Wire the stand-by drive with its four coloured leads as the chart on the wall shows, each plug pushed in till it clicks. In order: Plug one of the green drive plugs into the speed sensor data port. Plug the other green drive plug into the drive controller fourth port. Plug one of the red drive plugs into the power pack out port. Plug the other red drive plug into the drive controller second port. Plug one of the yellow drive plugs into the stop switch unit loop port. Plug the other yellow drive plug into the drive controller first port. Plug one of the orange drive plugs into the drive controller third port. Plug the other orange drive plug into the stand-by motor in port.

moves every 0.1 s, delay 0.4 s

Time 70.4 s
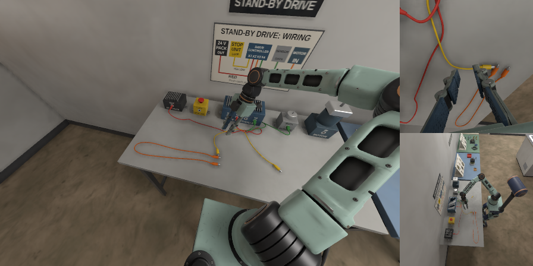C553 R538636360472595486545500411031e601542299

R491507487499473500500
R491508487499472500500
R492507487500472500500
R492508488500473500500
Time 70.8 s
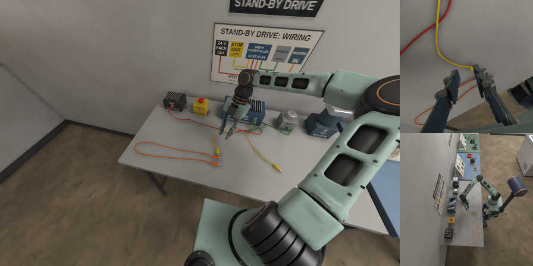C553 R535638354479595475577500437031e600548304

R492507488500474500500e491509513
R493506489499477500500
R495505492499482500500
R497504495500488500500
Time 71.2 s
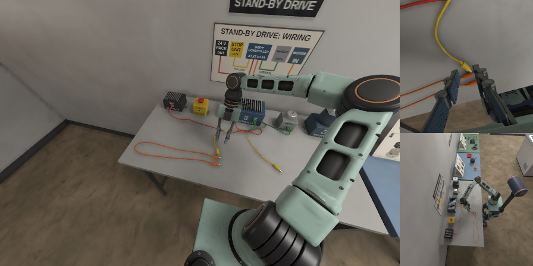C553 R531641349491594468596500473031e596551311

R498502496500493500500
hold
hold
R500500500500500500500
